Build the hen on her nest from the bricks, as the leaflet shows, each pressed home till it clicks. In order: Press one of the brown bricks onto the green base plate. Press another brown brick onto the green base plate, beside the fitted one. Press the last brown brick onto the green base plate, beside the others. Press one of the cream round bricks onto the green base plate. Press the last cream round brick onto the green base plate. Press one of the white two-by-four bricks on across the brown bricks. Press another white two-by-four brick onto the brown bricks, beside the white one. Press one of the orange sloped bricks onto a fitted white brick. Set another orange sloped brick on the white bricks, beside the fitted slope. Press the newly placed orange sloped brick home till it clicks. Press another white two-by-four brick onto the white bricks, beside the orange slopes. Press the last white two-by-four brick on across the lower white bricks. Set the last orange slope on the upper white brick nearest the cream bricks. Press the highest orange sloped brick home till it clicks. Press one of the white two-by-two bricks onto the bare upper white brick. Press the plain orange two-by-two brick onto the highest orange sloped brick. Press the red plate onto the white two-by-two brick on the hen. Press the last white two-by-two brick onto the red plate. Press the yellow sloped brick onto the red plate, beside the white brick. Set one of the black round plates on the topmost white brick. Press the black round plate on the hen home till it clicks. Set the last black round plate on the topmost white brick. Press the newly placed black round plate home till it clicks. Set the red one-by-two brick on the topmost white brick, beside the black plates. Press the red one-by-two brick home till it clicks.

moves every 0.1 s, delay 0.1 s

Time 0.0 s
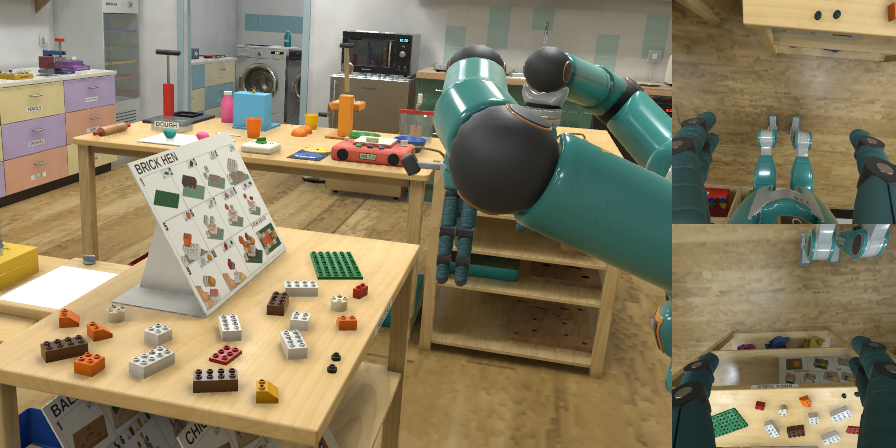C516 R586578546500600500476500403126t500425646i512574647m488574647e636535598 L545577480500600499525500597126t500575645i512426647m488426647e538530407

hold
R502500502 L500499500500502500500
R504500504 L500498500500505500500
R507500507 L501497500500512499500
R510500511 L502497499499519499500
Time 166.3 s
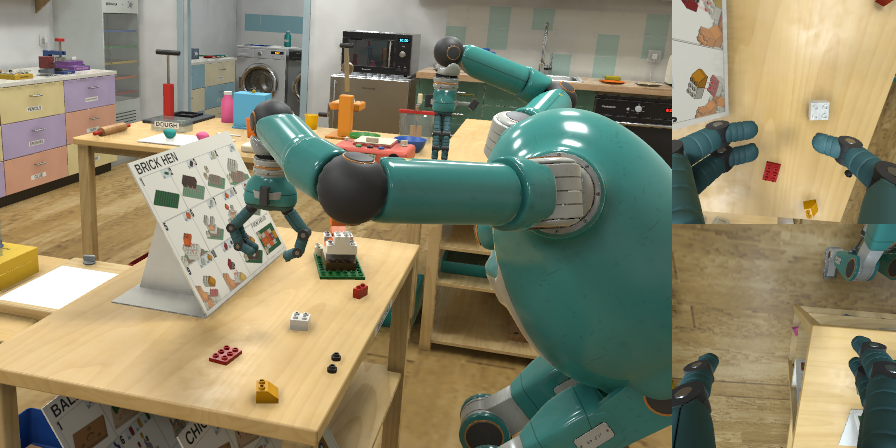C516 R569579695500600500487500401126t500425646i512574647m488574647e639546702 L477605549500600501597500477046t500534633i512470630m488470631e510556482

L480515445500508500500t500500498
L481521449500508500500
L483527457499507500500
L489532471499506500500
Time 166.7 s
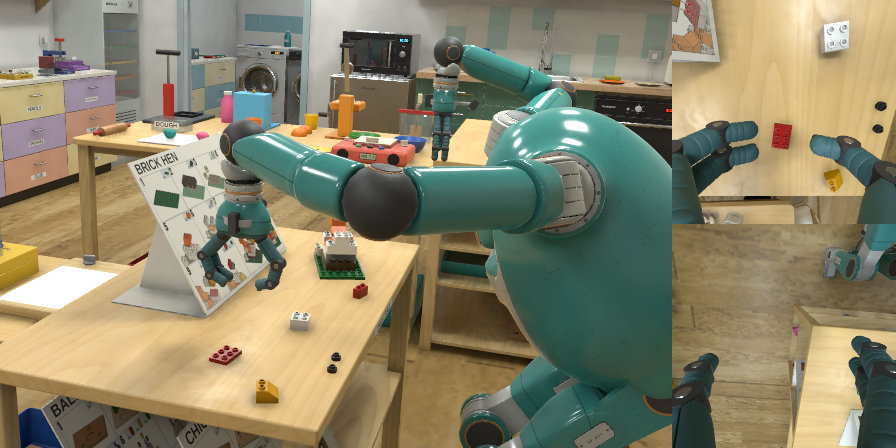C516 R569579695500600500487500401126t500425646i512574647m488574647e639545702 L468611526501600501594500466044t500532630i512470630m488470630e518557469

L494532484499505501500
L497526493499503501500
L499518498500502500500
L500509500500501500500
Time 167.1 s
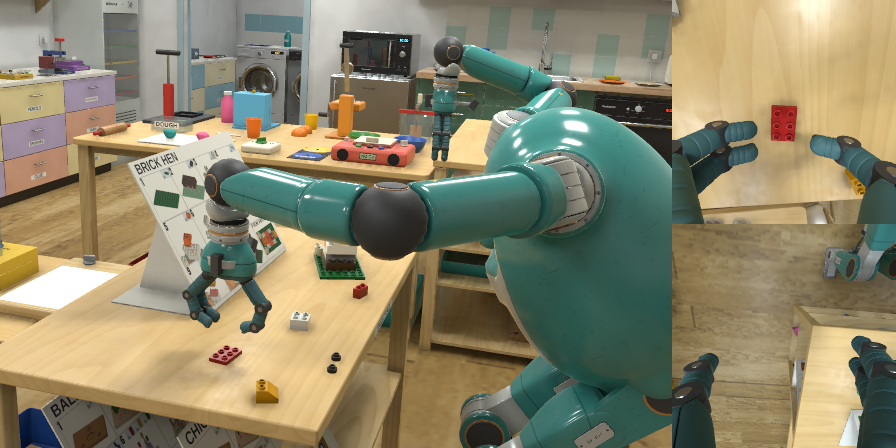C516 R569579695500600500487500401126t500425646i512574647m488574647e639545702 L465624517500600500591500459045t500532630i512469630m488469631e520562466

hold
hold
hold
L500507501
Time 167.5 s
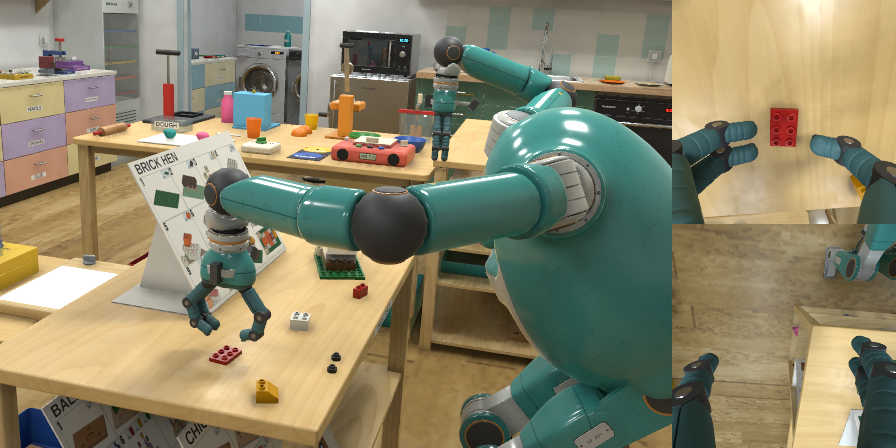C516 R569579695500600500487500401126t500425646i512574647m488574647e639545702 L465626517500600500591500459045t500532630i512469630m488469631e520563466

L500514501
L500518501
L500517501
L500515500
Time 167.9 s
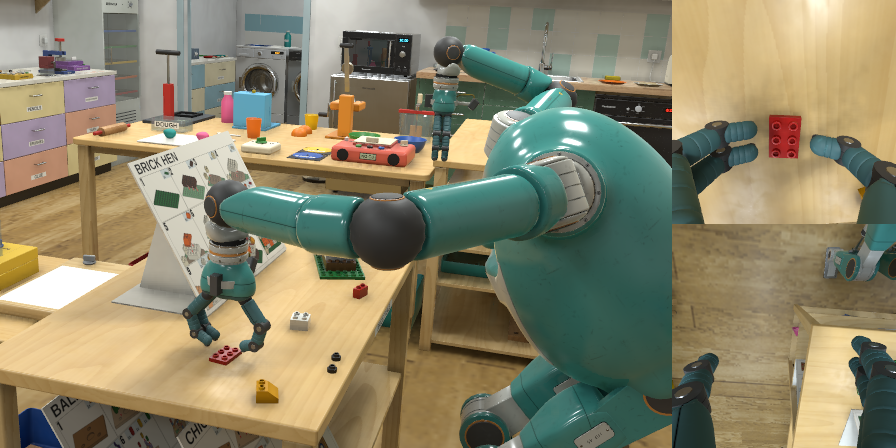C516 R569579695500600500487500401126t500425646i512574647m488574647e639545702 L465632517501600500591499459045t500532630i512469630m488469631e520565467

L500511500
hold
L500503500
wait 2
L500502500t500494500i500505501m500505501
L500501500
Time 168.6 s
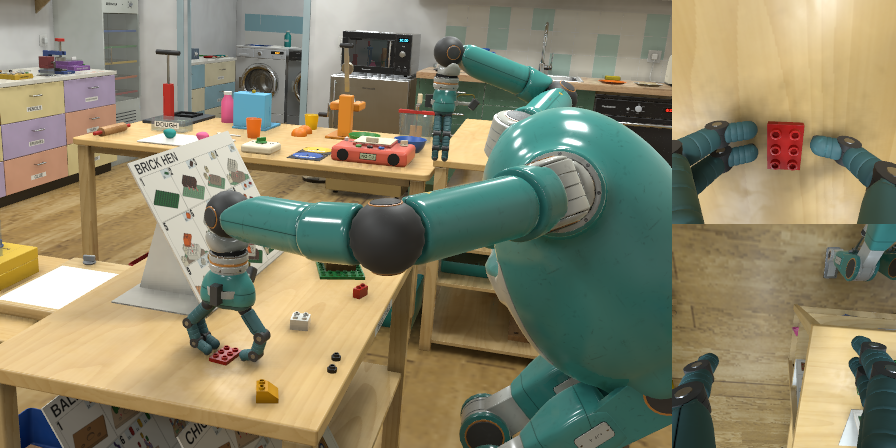C516 R569579695500600500487500401126t500425646i512574647m488574647e639545702 L465635517500600500591500459045t500532629i512469630m488470630e520567467

L500500500m500505500
Lt500497500i500505500m500505500
Lt500498500i500505500m500505500
Lt500498500i500505500m500505500
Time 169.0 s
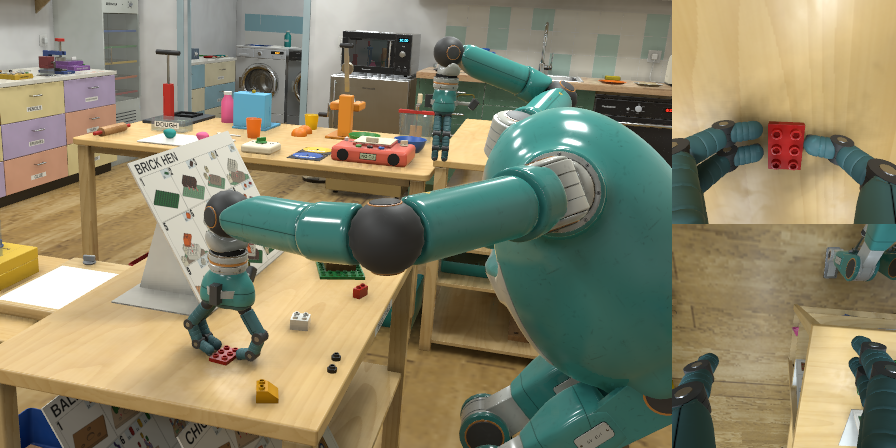C516 R569579695500600500487500401126t500425646i512574647m488574647e639545702 L465635517500600500591500459034t500526630i512475631m488475631e520567467

Lt500497500i500505500m500505500
Lt500499500i500505500m500505500
Lt500501500i500501500m500501500
Lt500498499i500501499m500501499
L500498500t500495497i500502498m500502498
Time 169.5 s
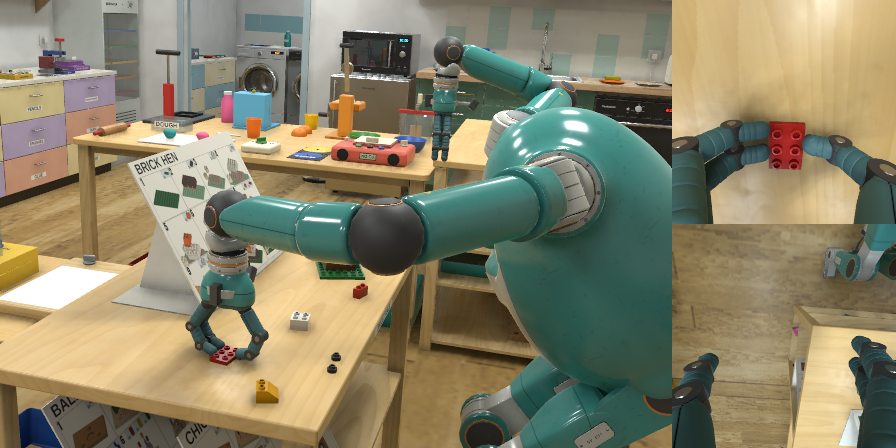C516 R569579695500600500487500401126t500425646i512574647m488574647e639545702 L465635517500600500591500459028t500525630i512480631m488480631e520567467

L501488500i500503498m500503498
L501474503t500495499i500504499m500504499e500486499
L505461512500498500500t500496499m500504499
L511454523500496500500t500495498i500504499m500505499
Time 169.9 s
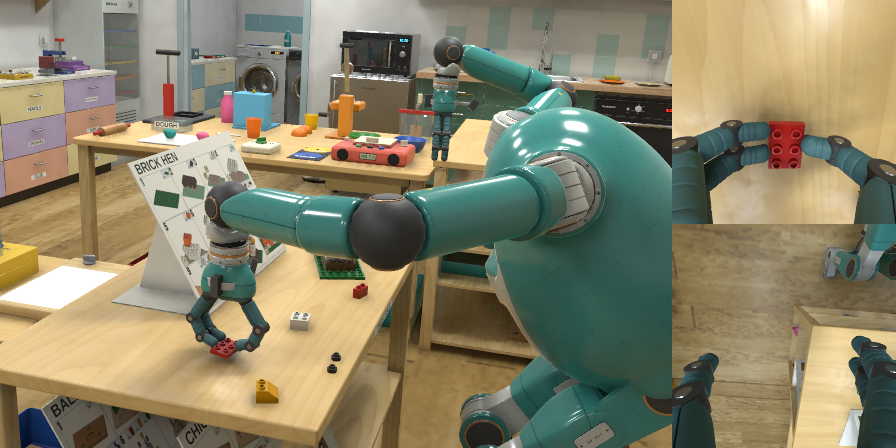C516 R569579695500600500487500401126t500425646i512574647m488574647e639546702 L465630518500600500591500459026t500524629i512480630m488480630e520564467

L517460538500495500500t500494498i500505499
L522472549500494500500
L524483555500493500500
L525489557500492500500e482498531
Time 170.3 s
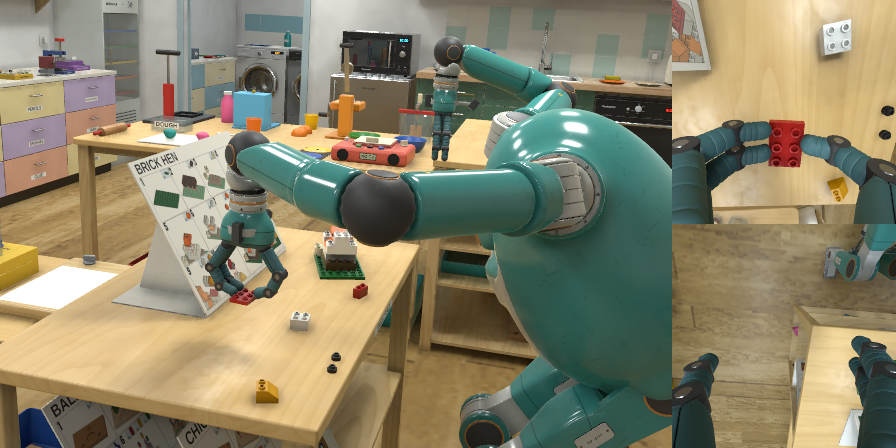C516 R569579695500600500487500401126t500425646i512574647m488574647e639546702 L472613533500600500594500465025t500523630i512481631m488481631e516559472

L526492557500492499500e482497535
L527494558500492499500
L526496557500492500500
L526497558501491500500
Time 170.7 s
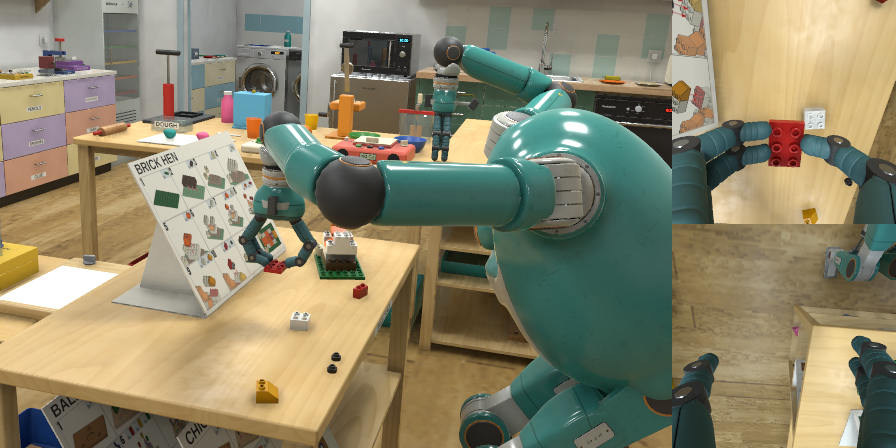C516 R569579695500600500487500401126t500425646i512574647m488574647e639546702 L483609557500600499597500477025t500523630i512481631m488481631e507558488

L526498558501491500500
L526499558500492500500
L526500558500492500500
L526500557501492500500
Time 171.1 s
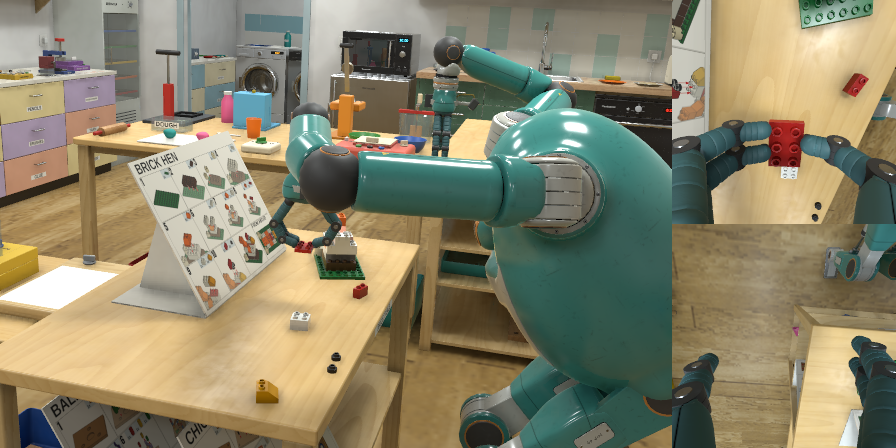C516 R569579695500600500487500401126t500425646i512574647m488574647e639546702 L494608583500600499599500489025t500523630i512481631m488481631e502558510

L527501557501492500500
L526502555500492500500e508496554
L522503548500493500500
L518503539501494500500
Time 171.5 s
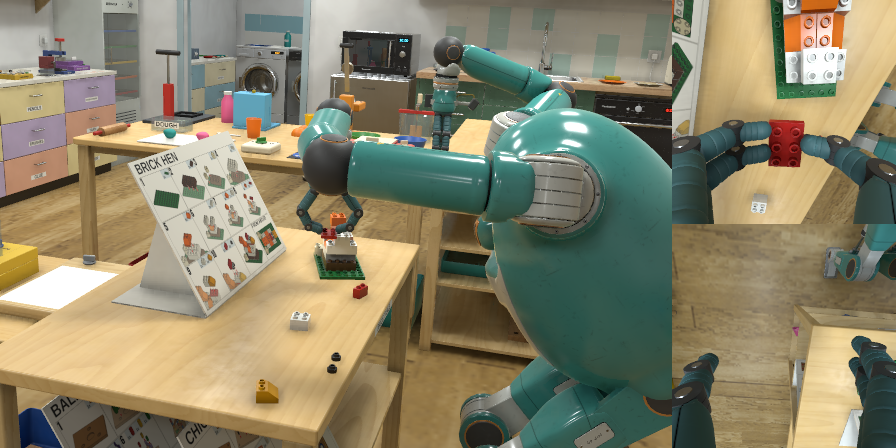C516 R569579695500600500487500401126t500425646i512574647m488574647e639546702 L504609608500600499600500502025t500523630i512481631m488481631e503557534

L512506526501496500500
L507507515501498500500
L503504507
hold
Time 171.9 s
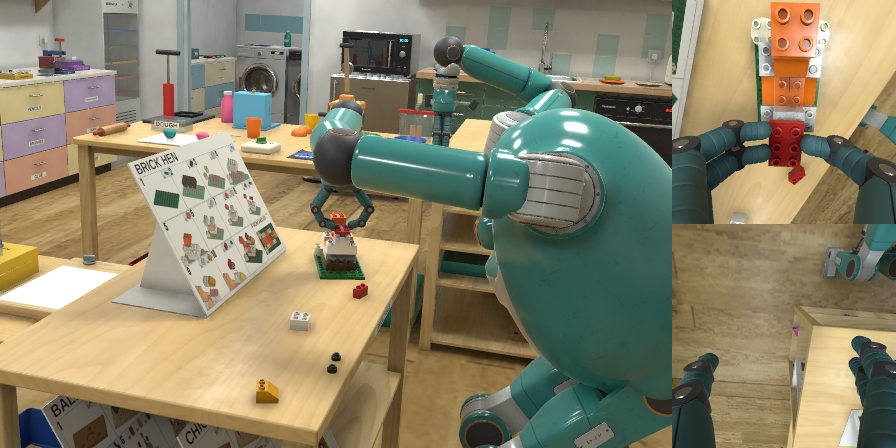C516 R569579695500600500487500401126t500425646i512574647m488574647e639546702 L510611620500600499600500508025t500523630i512481631m488481631e506558546

hold
hold
L500502499502498500500
L500504499503497499500
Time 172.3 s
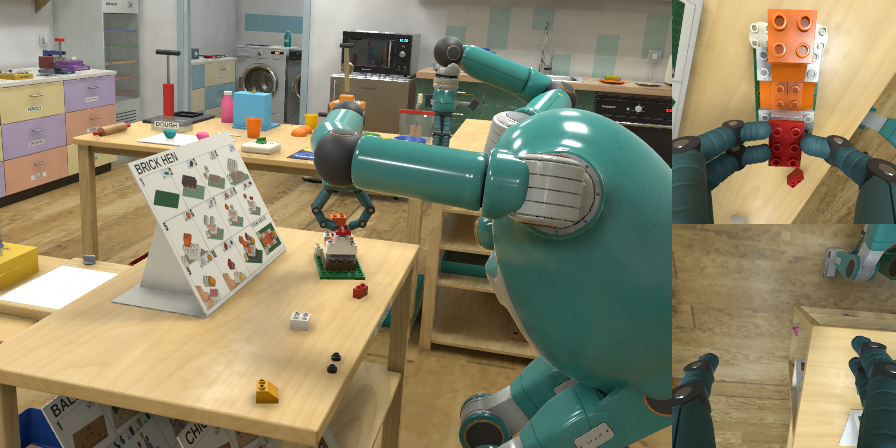C516 R569579695500600500487500401126t500425646i512574647m488574647e639546702 L510611621500600500600500509025t500523630i512481631m488481631e506558546

L501504499
L501502500
L500501501
L499502501
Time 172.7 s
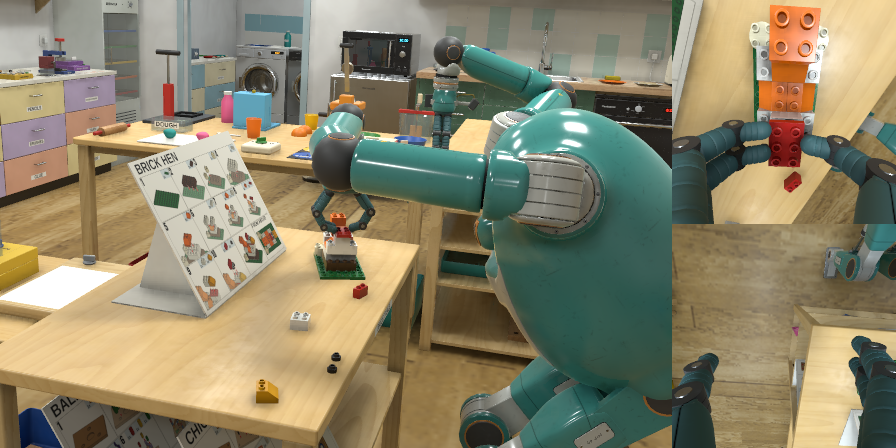C516 R569579695500600500487500401126t500425646i512574647m488574647e639546702 L511612621501600503599499511025t500523630i512481631m488481631e506559545

L499503500
L500505500
L500509500
L500512501
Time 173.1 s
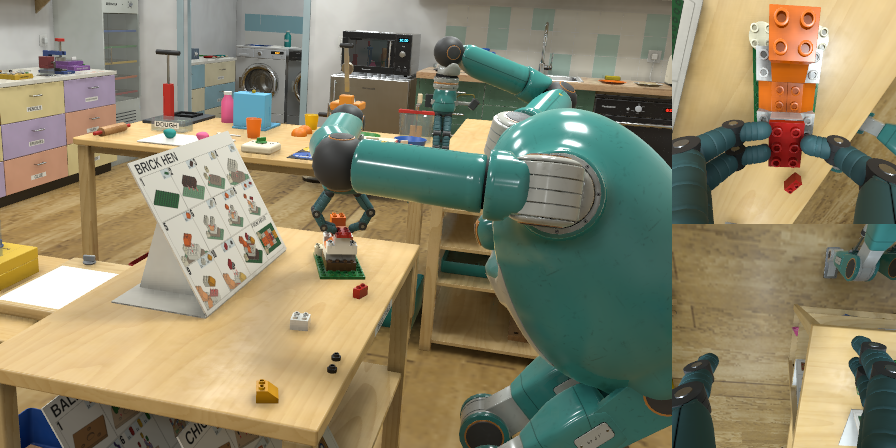C516 R569579695500600500487500401126t500425646i512574647m488574647e639546702 L510613621501600503599499511025t500523630i512481631m488481631e506560545

L500510501
hold
L500509501499500499500
hold
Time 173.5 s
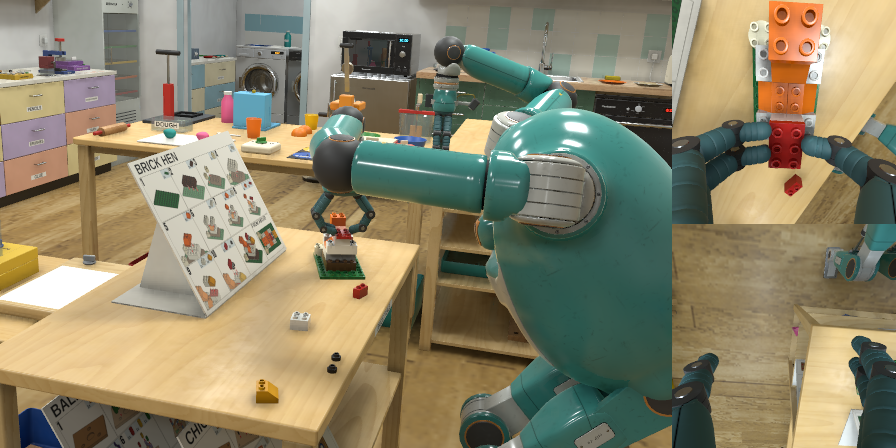C516 R569579695500600500487500401126t500425646i512574647m488574647e639546702 L510614621501600503599499511025t500524629i512481630m488481630e506560545

hold
L500504500t500495498i500503499
L500500500t500498500i500501500m500501500
L500499500t500501500i500499500m500499500
Lt500502500i500498500m500498500
